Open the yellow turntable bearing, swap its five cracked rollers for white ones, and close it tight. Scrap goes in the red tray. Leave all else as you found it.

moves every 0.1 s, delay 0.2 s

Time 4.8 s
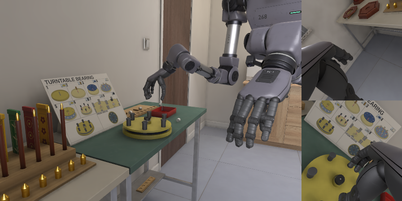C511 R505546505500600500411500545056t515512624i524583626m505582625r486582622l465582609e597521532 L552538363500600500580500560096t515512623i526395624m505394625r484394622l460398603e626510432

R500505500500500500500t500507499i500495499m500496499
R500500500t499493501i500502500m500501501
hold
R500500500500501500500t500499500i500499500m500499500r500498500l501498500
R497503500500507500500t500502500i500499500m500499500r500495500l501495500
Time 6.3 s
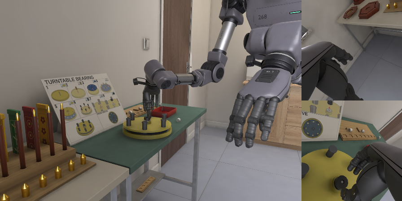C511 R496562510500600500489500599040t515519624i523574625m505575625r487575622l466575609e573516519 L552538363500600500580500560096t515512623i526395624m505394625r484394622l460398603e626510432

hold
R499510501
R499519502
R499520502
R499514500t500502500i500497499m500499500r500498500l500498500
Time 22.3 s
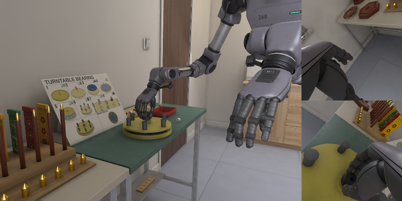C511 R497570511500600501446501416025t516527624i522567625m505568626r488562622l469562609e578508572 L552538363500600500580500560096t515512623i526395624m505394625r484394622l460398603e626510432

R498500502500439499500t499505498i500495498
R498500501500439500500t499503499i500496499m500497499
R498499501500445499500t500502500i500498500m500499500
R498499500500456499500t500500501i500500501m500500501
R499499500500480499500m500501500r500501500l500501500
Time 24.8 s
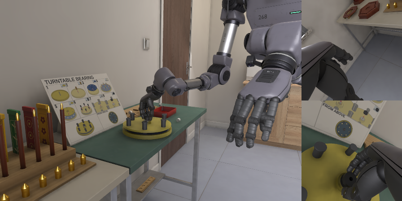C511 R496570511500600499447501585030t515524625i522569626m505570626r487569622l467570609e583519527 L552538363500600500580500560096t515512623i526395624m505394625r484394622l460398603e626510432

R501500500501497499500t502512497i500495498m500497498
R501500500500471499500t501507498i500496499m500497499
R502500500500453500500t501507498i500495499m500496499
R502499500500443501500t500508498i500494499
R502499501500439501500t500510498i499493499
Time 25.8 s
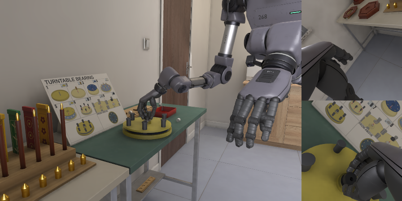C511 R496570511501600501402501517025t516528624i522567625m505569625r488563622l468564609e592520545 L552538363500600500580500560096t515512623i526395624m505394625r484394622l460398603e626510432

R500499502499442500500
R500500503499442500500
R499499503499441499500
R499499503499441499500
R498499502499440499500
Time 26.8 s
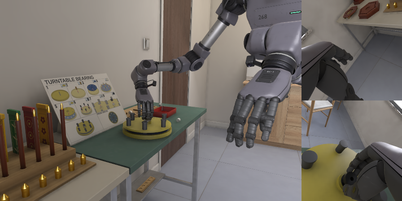C511 R496570512499600500540501408024t515529623i522567625m505569625r488563622l468564609e557504560 L552538363500600500580500560096t515512623i526395624m505394625r484394622l460398603e626510432

R499499499501482499500r500501500l500501500
Rt500499500i500501500m500501500r500502500l500502500
R500499500m500501500r500502500
Rt500497500i500502500m500503500r500503500l499503500
R500500500500500500500i500502500
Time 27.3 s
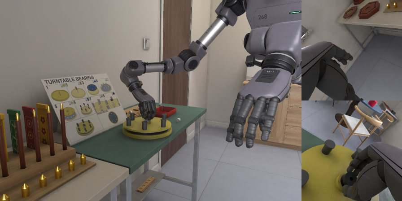C511 R496570512500600500580500441028t515527624i522569625m505571626r488564622l468565609e549503543 L552538363500600500580500560096t515512623i526395624m505394625r484394622l460398603e626510432

R500500500500504500500t500497500m500501500r500503500l499503500
R500500500500516500500t500498500i500501500r500505500l499505500
R501501501500531500500t500498501m500499500r499506500l499505500
R502501501500545500500
R502500501500555500500
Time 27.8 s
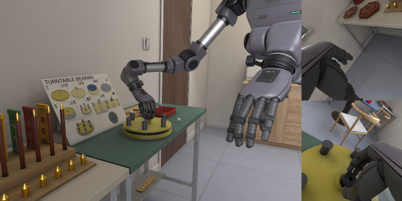C511 R496570512500600500574500433034t515523624i523571625m505573626r487568622l467570609e550504546 L552538363500600500580500560096t515512623i526395624m505394625r484394622l460398603e626510432

R502500500499561500500t500499500
R502500499499561501500
R502500497499559501500
R502499497499558501500
R501499497499559501500
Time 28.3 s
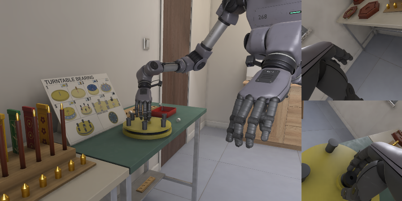C511 R496570512501600502488502401036t515521625i523572625m505573626r487573622l467573609e567504571 L552538363500600500580500560096t515512623i526395624m505394625r484394622l460398603e626510432

R501500497499558502500
R500500497500558502500
R499500498500560501500
R498500498501562501500
R498500498501562501500
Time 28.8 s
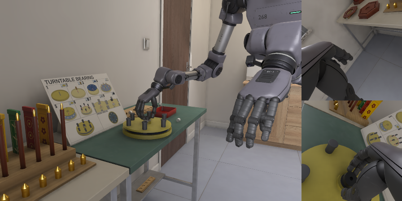C511 R497570511501600500408501461036t515521624i523572625m505572626r487573622l467573609e589515562 L552538363500600500580500560096t515512623i526395624m505394625r484394622l460398603e626510432

R499499498501562501500
R499499499501562500500t500502500i500498500m500498500r500498500l500498500
R498499499501560500500t500506500i500495500m500494500r501494500l501495500
R498499500501560500500
R499499500502549500500t500502500i500499500m500499500
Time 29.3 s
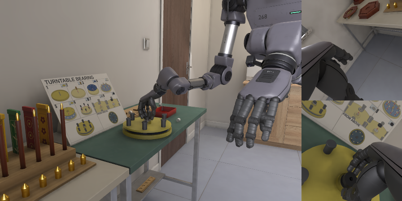C511 R496570511500600499417501556036t515521624i523572625m505572626r487573622l467573609e588521533 L552538363500600500580500560096t515512623i526395624m505394625r484394622l460398603e626510432

R500499500502535499500t501505499i500498500m500498499r500496500l501496500
R501500500501508499500t501510497i500496498m500497498
R501500500500481499500t501513496i499493498m500496498
R502501500500459500500t501511497m500495498
R502500500500446500500t500511498i499493499m500494499r500498500l500498500
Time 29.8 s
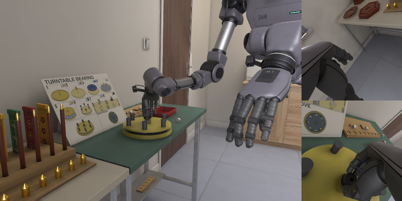C511 R495570511500600500483500599026t515528624i522568625m505569626r488565622l468566609e574517520 L551538363500600500580500560096t515512623i526395624m505394625r484394622l460398603e626510432

R502499501500439500500
R502500501500438500500t500511497
R502500502500439501500
R502500502500439501500t499509498i500495499
R502500503500439500500t499508498i500496499m500496498
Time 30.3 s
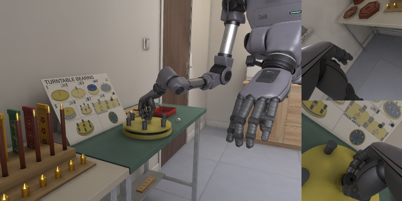C511 R496570510501600500411501546024t516528624i522566625m505568626r488562622l469563609e590521538 L552538363500600500580500560096t515512623i526395624m505394625r484394622l460398603e626510432

R501500503499440500500t499507498
R501500503499440500500i500497499
R500500503499440500500t499508498i500496499m500496499
R499500503499442500500t499511498i500494499m500495499
R499500503499442500500t499512497
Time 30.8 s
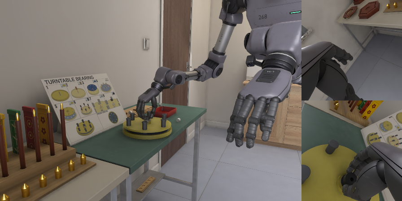C511 R497570511500600501419501442025t515528624i522567625m505569625r488562622l469563609e585513566 L552538363500600500580500560096t515512623i526395624m505394625r484394622l460398603e626510432

R498500503500442500500i500493498
R497500502500440499500t499510497i500494498
R497499501500439499500t499508498
R497499501499440499500t499507498i500495499m500495498
R497499500499446499500t500503500i500498500m500498500
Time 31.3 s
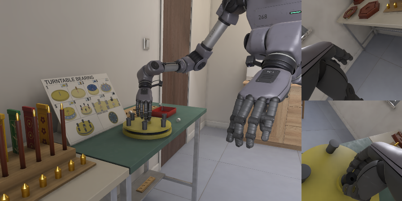C511 R497570512500600501510501401024t515529624i522567625m505569626r488562622l469563609e563504567 L552538363500600500580500560096t515512623i526395624m505394625r484394622l460398603e626510432

R498499499500460499500t501500500i500500501m500500501
R499499499501486500500t500499500i500501500m500501500r500501500l500501500
R500500499501514500500r500502500
R501501501500538500500i500501499m500501499l500502500
R501500501500552500500t499498500i500502500m500503500r500503500l499503500
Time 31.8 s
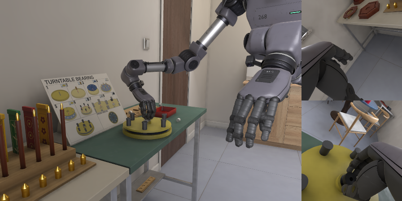C511 R496569512500600500576500434027t517527624i522569626m505570626r488562622l469563609e550504546 L552538363500600500580500560096t515512623i526395624m505394625r484394622l460398603e626510432

R502500500500558500500t500497500i500503500m500504500r500503500l499504500
R502500499499561500500i500503500
R502500498499560501500m500501500
R501500498499559501500t500498500i500499500m500499500r500504500l499503500
R501499497499558501500t500498500i500499500m500498500r499506500l499505500
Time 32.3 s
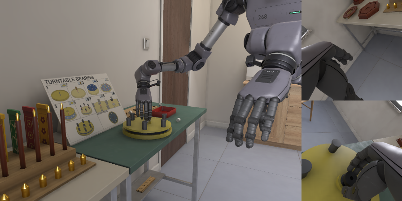C511 R496570512501600501497501400034t515524624i523573625m505574626r487567622l468568609e565504569 L552538363500600500580500560096t515512623i526395624m505394625r484394622l460398603e626510432

R500499497499557501500t500498500
R500500497500558502500
R500500498501560501500
R500500498501561501500
R498500498501562501500
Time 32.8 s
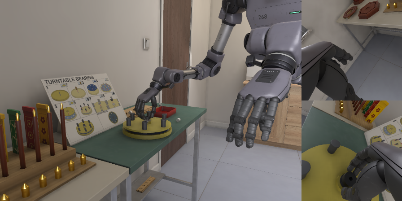C511 R497570511501600500412501453035t515522624i523572625m505573626r487573622l467573609e587514564 L552538363500600500580500560096t515512623i526395624m505394625r484394622l460398603e626510432

R498500498501562501500
R498499498502562500500
R498499499502561500500
R498499499501560500500m500499499r500499500
R499499500501553500500t500503500i500497500m500495499r500495500l501496500
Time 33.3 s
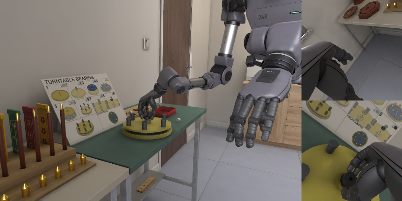C511 R496570511501600499419501558035t515522624i523572625m505573626r487573622l467573609e589521535 L552538363500600500580500560096t515512623i526395624m505394625r484394622l460398603e626510432

R499499500502542499500t500504500i500496500m500495500r501494500l501495500
R500500501502527499500i500496500m500496500r501494500l501495500
Rt500503500i500496500m500501500l501496500
R501500500t500503500i500496500
R501500499500500500500t500499500i500501500m500499500
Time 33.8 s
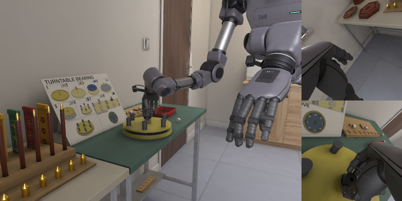C511 R495570511500600500490500599028t515525624i522569625m505569626r487567622l467568609e573516519 L552538363500600500580500560096t515512623i526395624m505394625r484394622l460398603e626510432

Rt500504499i500498499m500497499r500498500l501497500
Rt500508498i500495499m500496499
R500500500500492499500t500508498m500496499
R500500500500479499500
R501500500500463500500t500507499i500495499m500496499r500498500
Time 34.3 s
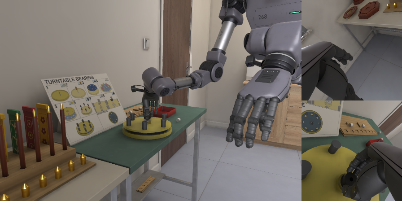C511 R495570511500600500492500600026t515527624i522567625m505569625r488564622l468564609e572516519 L552538363500600500580500560096t515512623i526395624m505394625r484394622l460398603e626510432

R502500500499449500500
R502500500499441500500t501509498i500494498m500495499
R502500500500439501500t501511497i499493498
R502500501500439501500t501512497
R502500501499439500500t500512497
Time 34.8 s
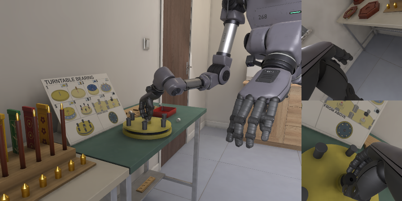C511 R496570511501600500429501570025t516528624i522567625m505568625r488562622l469563609e586520531 L552538363500600500580500560096t515512623i526395624m505394625r484394622l460398603e626510432

R502500502499439500500
R501500502499440500500
R501500502499440500500
R500500503499440499500
R500500503499441499500
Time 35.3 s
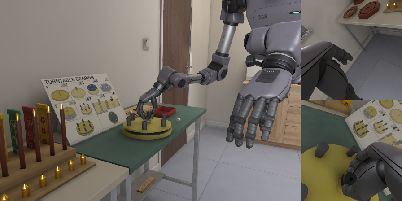C511 R497570511500600501405501470024t516528624i522567625m505568626r488561622l469563609e590516559 L552538363500600500580500560096t515512623i526395624m505394625r484394622l460398603e626510432

R499500503499442499500
R499500503499442499500
R498500502500441499500
R498500502500440499500
R498500501500439498500
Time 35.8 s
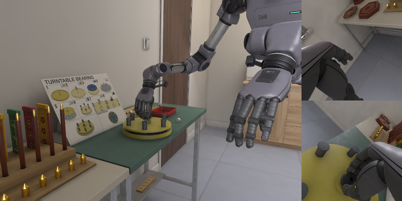C511 R497570512499600501480501402024t516528624i522567625m505569626r488561622l469563609e569504572 L552538363500600500580500560096t515512623i526395624m505394625r484394622l460398603e626510432

R498499501500443498500
R498499500500454498500
R499499500501469499500
R500499500501485499500
hold
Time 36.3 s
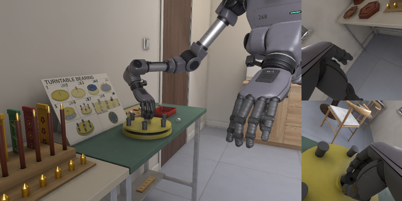C511 R496570512499600499572500430024t516529624i522567625m505569626r488561622l469563609e551504548 L552538363500600500580500560096t515512623i526395624m505394625r484394622l460398603e626510432

Rt500508498m500494498
Rt500506498i500494499m500495498
R500499499
R499497500t501508498i500495499
R499495500i500496499m500496499
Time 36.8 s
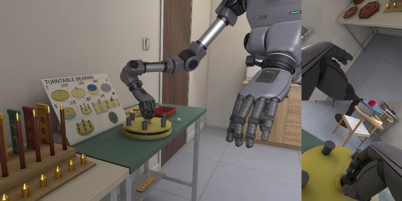C511 R496569512500600500580500441025t515528624i522567625m505569626r488561622l469563609e549503543 L552538363500600500580500560096t515512623i526395624m505394625r484394622l460398603e626510432

R499494500
R499495500
hold
hold
R501500500
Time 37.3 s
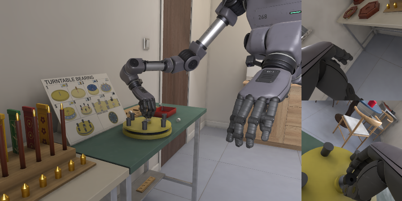C511 R496567512500600500580500440025t515527624i522567625m505569625r488561622l469563609e549503544 L552538363500600500580500560096t515512623i526395624m505394625r484394622l460398603e626510432

hold
hold
R500494503500502500500
R499489508500505500500
R497491522500514500500
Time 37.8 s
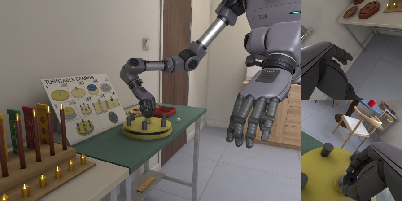C511 R496567512500600500580500440025t515527624i522567625m505569625r488561622l469563609e549503544 L552538363500600500580500560096t515512623i526395624m505394625r484394622l460398603e626510432

R495497535500524500500
R494500551500535500500
R492501562500543500500
R491504566499546500500t502510498i500494499m500495499
R491509564499546501500t502512497
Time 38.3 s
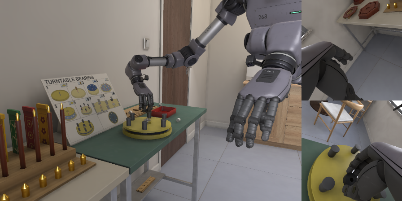C511 R494564529500600501549501413025t515527624i522567625m505569625r488561622l469563609e553498566 L552538363500600500580500560096t515512623i526395624m505394625r484394622l460398603e626510432

R492517557499541501500i499493498m500495498
R493522548500534500500t501513497i499492498m500493498r500499500l500499500
R495525531500522500500l500498500
R497525517500512501500m500494498
R499525506
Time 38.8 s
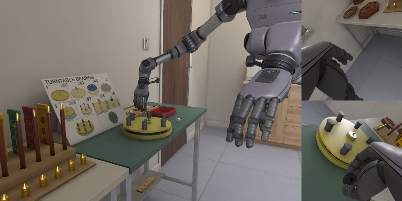C511 R492572558501600500481500402024t516528624i522566625m505568626r488561622l469563609e560480593 L552538363500600500580500560096t515512623i526395624m505394625r484394622l460398603e626510432

R500524502
R500519500t501512497i499493498
R501513499t501507498i500496499m500496499
R500508500t500503500i500499500m500499500
R500505500t500500499i500501500m500501500
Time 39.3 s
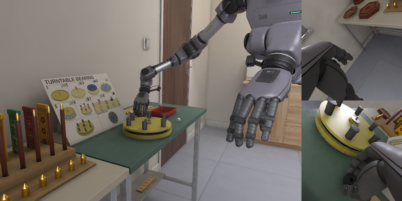C511 R491583561500600500474500403024t515527624i522566625m505568626r488561622l469561609e561489586 L552538363500600500580500560096t515512623i526395624m505394625r484394622l460398603e626510432

R500502500t500499500r500501500l500501500
Ri500501500m500501500r500502500l500502500
R500500500i500501500m500501500r500502500
Rt500498500i500503500m500503500r500504500l499503500
Rt500494500i501507500m500506500r499508500l498508500
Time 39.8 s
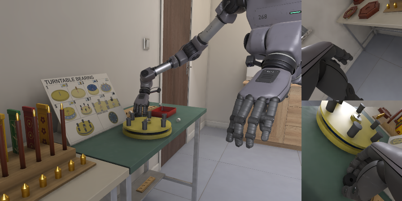C511 R491585561500600500475500403028t515525624i522568626m505569626r488562622l469563609e561491584 L552538363500600500580500560096t515512623i526395624m505394625r484394622l460398603e626510432

Rt500494500r499511500l498510500
Rm500502500r499509500l498510500
hold
R500498500
R500490500t500496500i500503500m500504499r500504500l499504500
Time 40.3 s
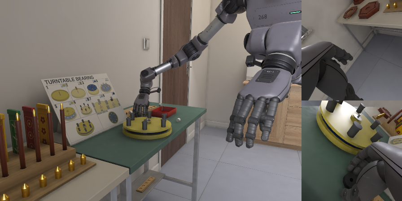C511 R491585561500600500475500403040t515520624i523575626m505575626r487574622l466574610e561491584 L552538363500600500580500560096t515512623i526395624m505394625r484394622l460398603e626510432

R500482501t500493500i501506500m500507499r499507500l499506500
R500477501m500506500
R500476500
R500476497
R501476492
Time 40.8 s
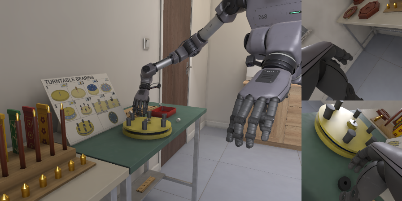C511 R491577561500600500475500403052t515513624i524580626m505581625r486581622l465581610e562485590 L552538363500600500580500560096t515512623i526395624m505394625r484394622l460398603e626510432

R503477480
R505478467
R507486454500501500500
R508493444
R509498438499502500500
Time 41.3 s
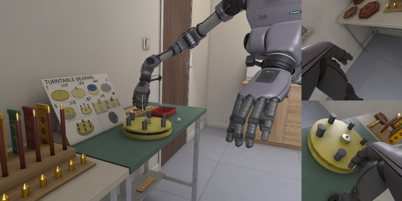C511 R492565551500600500475500403053t515512624i524581626m505581626r486581622l465582610e561474597 L552538363500600500580500560096t515512623i526395624m505394625r484394622l460398603e626510432

R509499437
R508500443500502500500
R507500451
R505500464
R503500479
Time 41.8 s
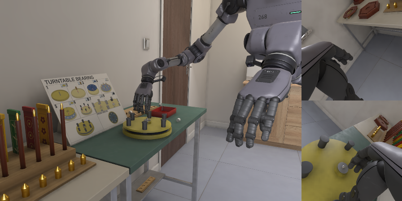C511 R496564520500600500471500404054t515512624i524581626m505581626r486582622l465582610e567494585 L552538363500600500580500560096t515512623i526395624m505394625r484394622l460398603e626510432

R501500491
hold
R500500500
hold
R500501500
R500509500
R500517500
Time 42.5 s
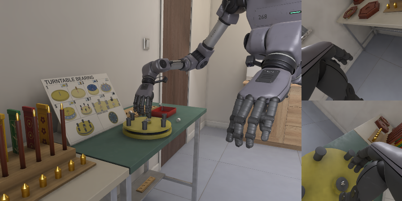C511 R496564512500600500471500404054t515512624i524581626m505581626r486582622l465582610e570502576 L552538363500600500580500560096t515512623i526395624m505394625r484394622l460398603e626510432

R500520500
R500517500
R500513501
R500510500t500503500i500498500m500498500r500498500l500499500
R500506500t500506500i500495500m500494500r500495500l501496500
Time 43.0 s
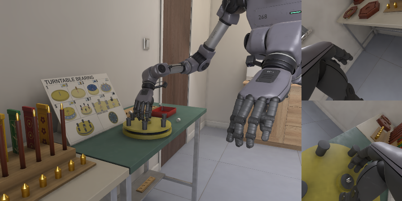C511 R496572512500600500472500404054t515512624i524581626m505581626r486582622l465582610e571505571 L552538363500600500580500560096t515512623i526395624m505394625r484394622l460398603e626510432

R500503500t500509500i499492500m500491500r501492500l502492500
R500501500t500511500i499490500m500490500r501490500l502490500
Rt500509500i499494500m500494500r500494500l502491500
Rt500498500i500499500m500499500r501494500l501496500
Rt501511497i500493498m500496498r500496500l501497500
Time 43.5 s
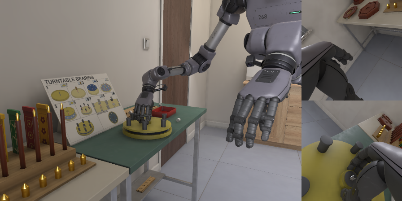C511 R496575512500600500472500404040t515520624i523574626m505575626r487575622l466575610e571507570 L552538363500600500580500560096t515512623i526395624m505394625r484394622l460398603e626510432

Rt502524493i499487496m500493497
Rt503533489i499482495m500490497
Rt502527491i499485496m500491497
Rt502520495i499488497m500492498
hold
